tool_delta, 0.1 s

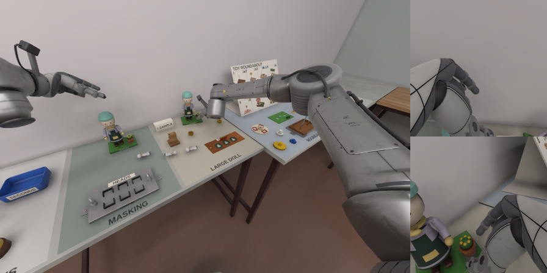R -22 421 720, -59 71 39, 55 -1 84, 26, tips 14 21 134, 16 80 135, 7 47 80, -11 44 71. L -385 192 502, 61 57 55, 67 0 -74, 44, tips 12 -10 134, 16 -92 135, 7 -47 80, -11 -43 71. Base. Camera 464, 0 63 78, 100 0 0

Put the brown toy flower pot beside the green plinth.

R492496469503501498500t500500500i500500500m500501500r500500500 L500500500500500500501t500500500i500500500m500500500r499500500 B500500500
